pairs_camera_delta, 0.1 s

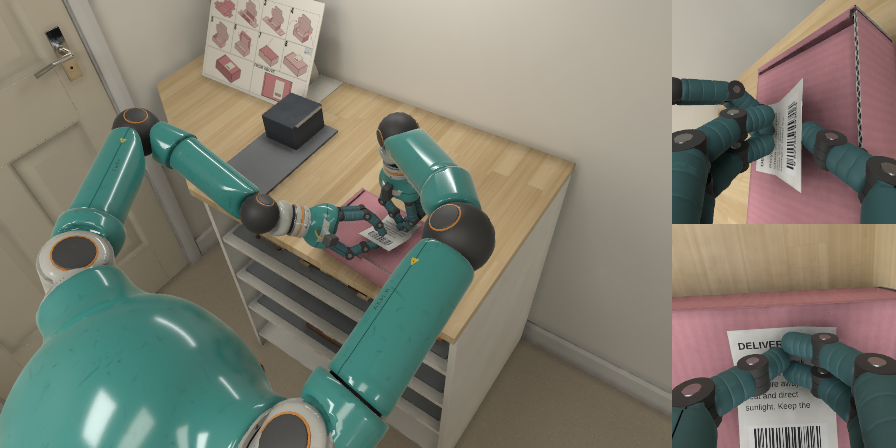R 134 -7 1115, 11 64 76, 74 46 -50, 0, tips 0 -5 141, 12 6 143, -12 6 143. L 76 23 1064, 91 18 37, -31 89 34, 16, tips 0 18 145, 12 -15 147, -12 -14 146. Base. Camera 913, -10 -67 -74

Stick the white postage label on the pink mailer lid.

R: position x=+1 y=+11 z=+11 rotation rx=-0.6 ry=-0.2 rz=+0.0 thumb thumb_x=+0 thumb_y=-1 thumb_z=+1 index index_x=+0 index_y=+0 index_z=+1 middle middle_x=+0 middle_y=+1 middle_z=+1 | L: position x=-4 y=+2 z=-4 rotation rx=-0.3 ry=+0.2 rz=+0.3 grip=-2 thumb thumb_x=+0 thumb_y=-2 thumb_z=-1 index index_x=+0 index_y=+0 index_z=+0 middle middle_x=+0 middle_y=+0 middle_z=+0 | base forward=+0 left=+0 turn_left=+0.0
